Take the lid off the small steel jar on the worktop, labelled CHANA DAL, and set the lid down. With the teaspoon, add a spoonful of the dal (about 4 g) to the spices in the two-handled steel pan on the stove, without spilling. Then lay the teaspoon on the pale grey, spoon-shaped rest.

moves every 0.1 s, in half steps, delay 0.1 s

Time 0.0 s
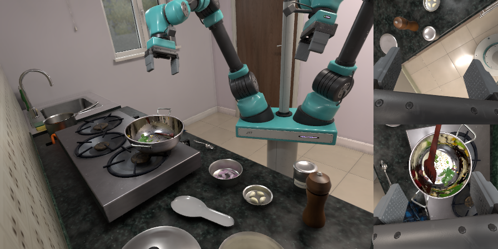C525 R473541456496589454424467443094 L586537426458586470507536593094

hold
R507502496500498500500 L501508496503500500500
R521508487500496497500 L507518487507502498500
R544518475501494496500 L515538476514504494500
R567526462501490496500 L522560466523506494500
R581530454500486494500 L525572457528508497500
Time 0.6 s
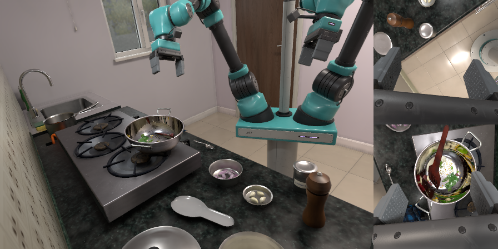C525 R480544452499589454426469440094 L588543422460589478510528595094

R587534448500486492500 L526580453531510500500
R588534449501486490500 L523580456531510505500
R590536448503486491500 L519580457531510511500
R588536449501488493500 L516576460530510515500
R587536448501490493500 L514574463527508518500
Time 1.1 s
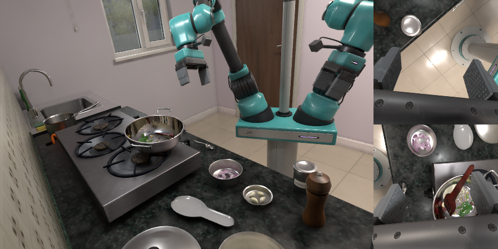C525 R503553438511589456432474431094 L594565410455589508518501598094

R587536451501490493500 L511570466523508522500
R583536452501490493500 L507566470519506527500
R584538451503492491500 L504564473517504531500
R584540451503494491500 L501560476515502531500
R584540451503494491500 L498556476510500532500
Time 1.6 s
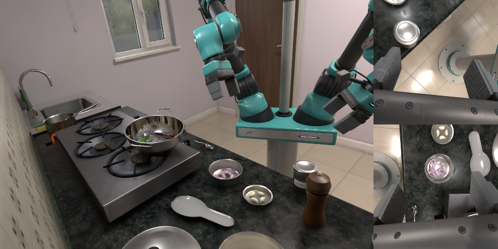C525 R527563425521589459437480425094 L596584402436572527526487596094

R583540452500496492500 L497554477509500534500
R581544451500498492500 L497554480508498535500
R580544452503498491500 L494550483506494534500
R579546451501500490500 L493548485502490533500
R576550454501504490500 L490546487499490533500
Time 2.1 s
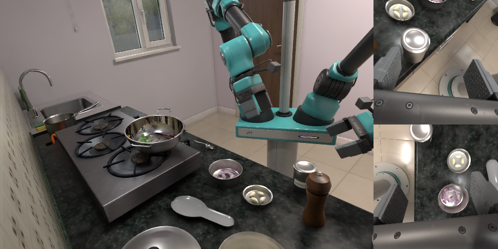C525 R549575411529588462438487423094 L595598396416546529527488596094

R577556452503508489500 L490548487499488533500
R570558454501510487500 L487546490498484531500
R563560455500512486500 L487546490498482528500
R555564461500516486500 L486544492495482526500
R538552473501516487500 L489534494495484520500
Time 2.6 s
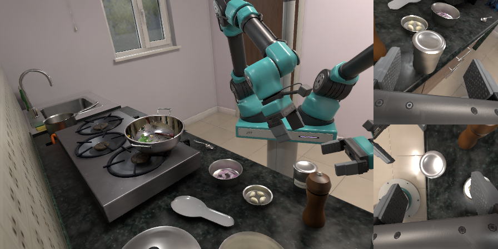C525 R568591399535585460430495429094 L591611393404521516516497599094

R522538483501512490500 L491524497497488514500
R510520493501508496500 L494512500499494507500
R503508497 L499506499
hold
hold
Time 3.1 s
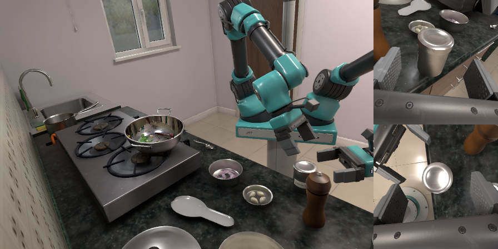C525 R573598396536583458424500435094 L590615393401513508508500600094

R500500500500500500494 L499500501500498500492
R503506497 L493506502
R507516493 L486514500500500500500
R513534487 L475526500
R515546484 L462534502
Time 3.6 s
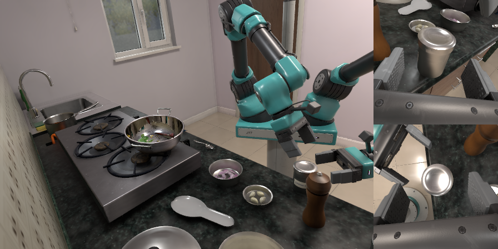C525 R574600395536583458424500435088 L588617393401513508508500600086

R515552481 L455534503
R514550483 L455526503
R511544489 L459518502
R506534494 L460510503
R501522499 L473504502
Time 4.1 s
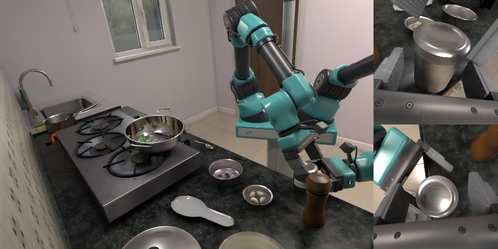C525 R578613391536583458424500435088 L576624394401512508508500600086

R500514500 L483502500
L492498500
R500502500
L500500500
R500500500500500500460 L500500500500500500460
R500500500500500500460 L500500500500500500460
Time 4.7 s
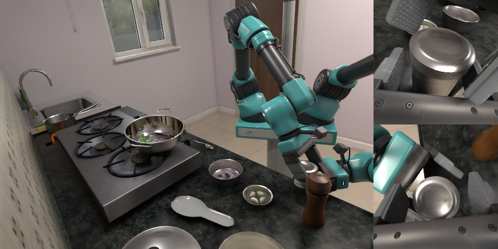C525 R578616391536583458424500435088 L572625394401513508508500600086

R500500500500500500460 L500500500500500500460
R500500500500500500460 L500500500500500500460
R500500500500500500460 L500500500500500500460
R501500499499500499490 L501500501500500500460
R501500499499500499490 L501500501500500500490
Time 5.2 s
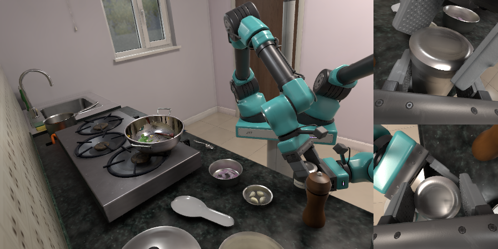C525 R578616391536583458424500435065 L572625394401513508508500600061

R500500500500500500490 L500500500500500500490
L500500500500500500490
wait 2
R501496499
R501492499
R500484500
R499476501
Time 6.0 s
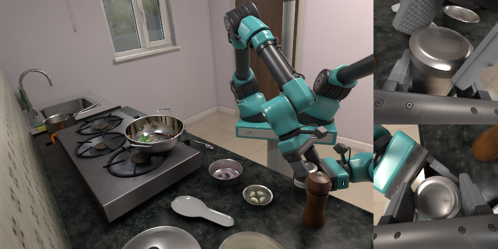C525 R578616391536583458424500435065 L573624394401513507508500600061

R493472507
R483470514500502500500
R462480536500504500500
R443496556500504500500
R433514566500506500500
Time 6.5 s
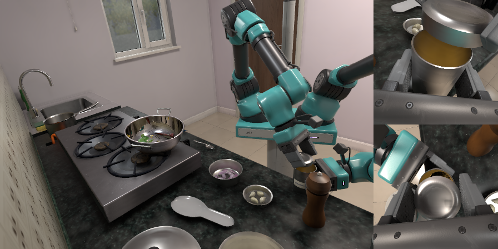C525 R573609395536583457423500436065 L573625394401513508508500600061

R429528570500506500500
R429534570500504500500
R429534567500504500500
R426530570501506501500
R426522570
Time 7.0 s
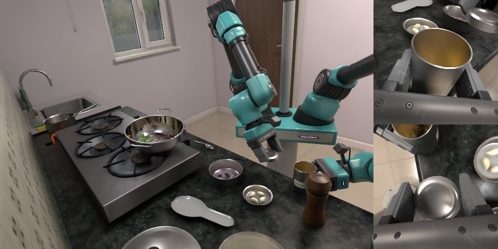C525 R556615412534583455420500439065 L573625394401513507508500600061

R426512573501504499500
R422506577501504499500
R425502575500504500500
R422502575500504500500
R430514566500506500500
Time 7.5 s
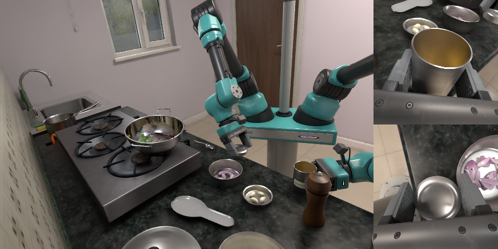C525 R534619434532583454418500443065 L573625394401513508508500600061

R441532557500506500500
R459552539501506501500
R478564520501508501500
R489552509 L500500500
R494526503
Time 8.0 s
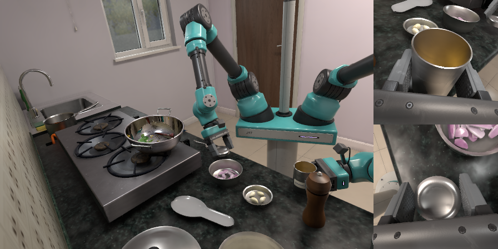C525 R520629447529583452414500448065 L573625394401513507508500600061

R497508500
R500504500
hold
R500500500
hold
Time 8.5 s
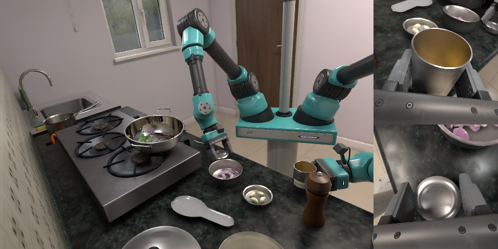C525 R520633448528583452414500449065 L573625394401513508508500600061

R500504500
R500506500
R500508500
R500508500
R500500500
hold
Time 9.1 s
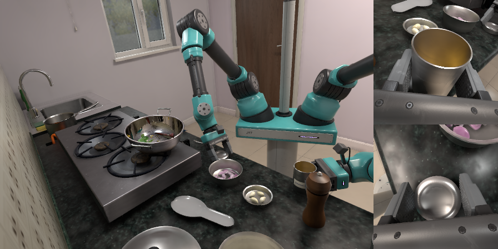C525 R520633448528583452414500449065 L573625394401513507508500600061

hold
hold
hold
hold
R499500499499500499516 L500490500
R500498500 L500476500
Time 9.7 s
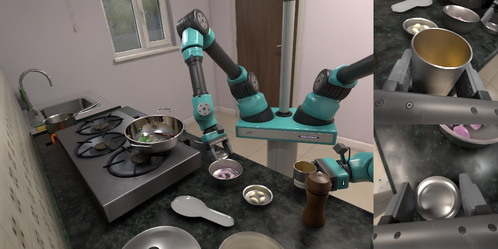C525 R520633448528583452414500449066 L573625394401513508508500600061

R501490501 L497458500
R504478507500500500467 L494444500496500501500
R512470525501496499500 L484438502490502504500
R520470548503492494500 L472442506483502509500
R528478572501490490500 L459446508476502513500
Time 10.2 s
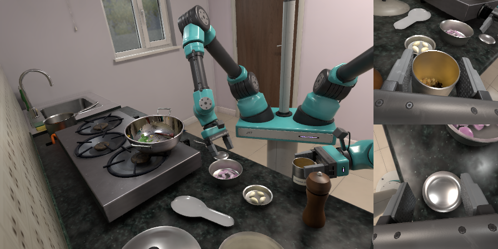C525 R522628452530583453415501447063 L570611394401511508508505600062

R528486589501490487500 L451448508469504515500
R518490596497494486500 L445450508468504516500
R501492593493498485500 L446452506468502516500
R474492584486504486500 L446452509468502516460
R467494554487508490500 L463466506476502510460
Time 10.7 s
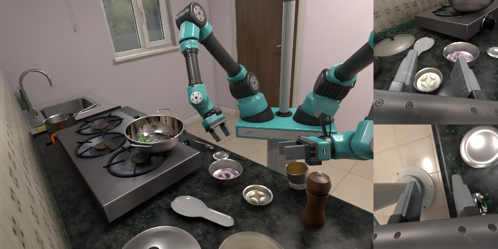C525 R525625475543577452418510443047 L556597396400500509508535593051

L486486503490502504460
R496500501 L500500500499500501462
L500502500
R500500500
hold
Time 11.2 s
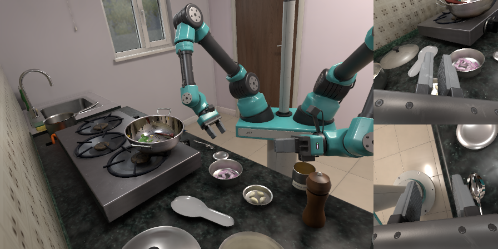C525 R522624480543573448417510445047 L553594397401497510508542591007

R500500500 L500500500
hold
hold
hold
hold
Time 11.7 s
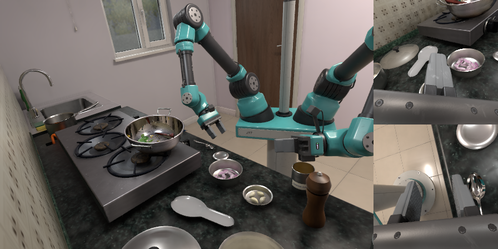C525 R522624480543573448417510445047 L553594397401497510508542591000

L514502497501498499540
L534506494506498497540
L559510491511496494540
L578516486515494493540
L587524485520494491540
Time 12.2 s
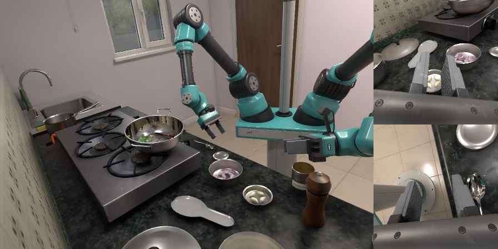C525 R522624480543573448417510445047 L562596395400499507506536593025

L589532486521494490540
L585544488524496490540
L573556488527498490540
L556568491528500488537
L540570494527502490500
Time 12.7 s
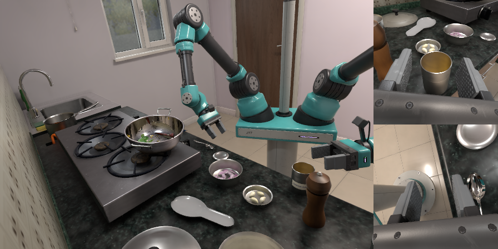C525 R522624480543573448417510445047 L585608391400508504505514599070

L520558497520504491500
L506538500511504494500
L500520500506502497500
hold
L500500500
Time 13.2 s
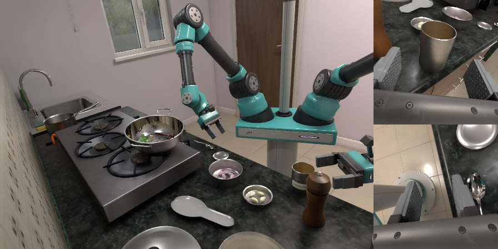C525 R522624480543573448417510445047 L588619391401512508508500600094

hold
L500500500500500500493
L492504500
L483508500
L469514503
L456518505
L449518506
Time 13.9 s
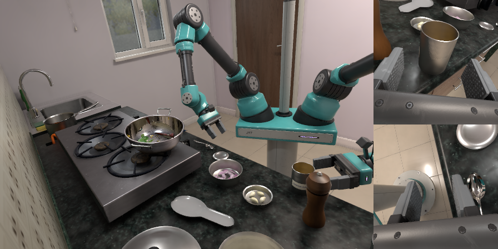C525 R522624480543573448417510445047 L585621391401512508508500600087

L451516505
L455510503
L460506503
L473502502
L483500500
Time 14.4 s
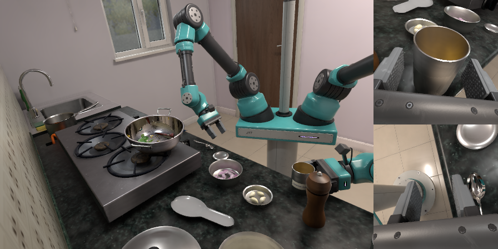C525 R522624480543573448417510445047 L572625393401512508508500600087

hold
hold
L500500500500500500460
L499500501500500500460
L500500500500500500460
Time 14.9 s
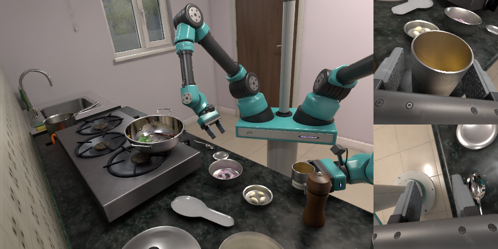C525 R522624480543573448417510445047 L570625393401512508508500600081

L500500500500500500460
L500500500500500500460
L500500500500500500490
L500500500500500500490
L500500500500500500490
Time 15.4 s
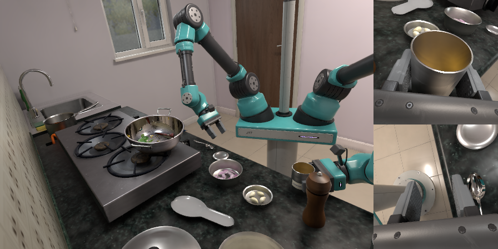C525 R522624480543573448417510445047 L570625393401512508508500600062

hold
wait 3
R486498503497502500500 L500490500
R469498506492506500500 L500476500
R444496512484510502500 L496456501499500501500
R429494515480512503500 L492440503497502503500
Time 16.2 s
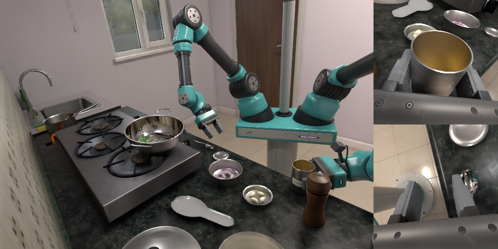C525 R517624481542571443415508447047 L570621393401512508508500600061

R435494515483512503500 L473436507490504504500
R455498509487508502500 L453442511480506509500
R477500503493504502500 L435448515473508513500
L425450517471508516500
R500500500 L418452518469510517500
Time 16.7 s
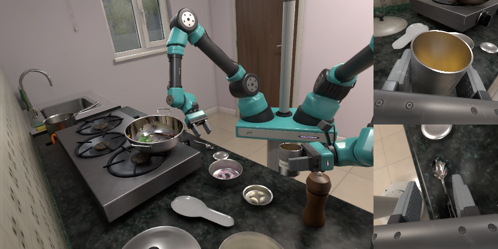C525 R505623484536564432412500453047 L558605395401506511512517598062

L418452518469510517500
L420454519468510516500
L422456519469510515500
L422460519468510516500
L430468518469510517500
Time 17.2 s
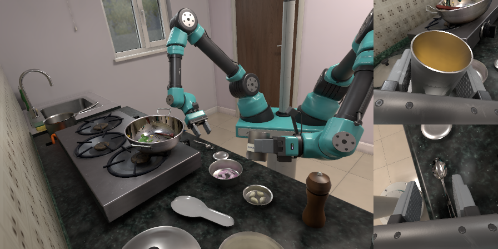C525 R505623484536564433412500453047 L536592401402496521517548586062

L434476516471510516500
L434478516468510516500
L437480516468510516500
L435480518469510517500
L434482516471508516500
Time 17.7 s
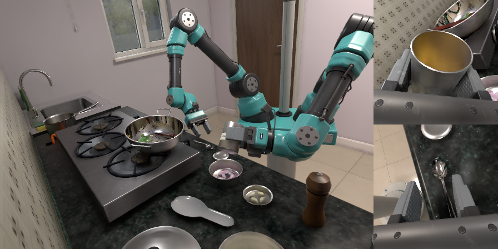C525 R505623484536564433412500453047 L517586406406489533515574566062

L434482516469508515500
L438482515469510515500
L442484513472510515500
L459488510480506512500
L473490507486504509500
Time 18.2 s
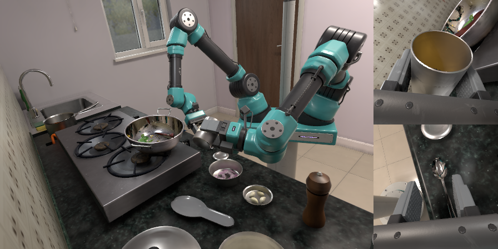C525 R505623484536564433412500453047 L500581410412487545508590542062

L487496504
hold
hold
hold
hold
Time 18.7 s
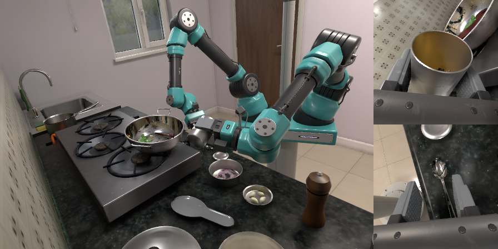C525 R505623484536564433412500453047 L498581411413486547506592538062

hold
hold
R493506504500498500477
R485514507500496500500
R477524509500494500500
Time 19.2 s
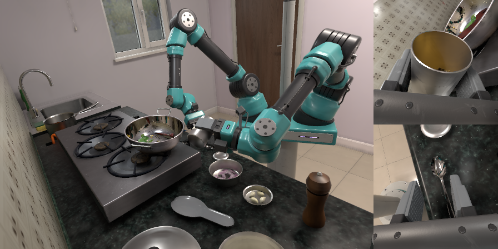C525 R504624484537564433412500452037 L498581411412486546506592538061

R475532512500494500500
R480532509
R489528506500498500500
R496520501
R497512500
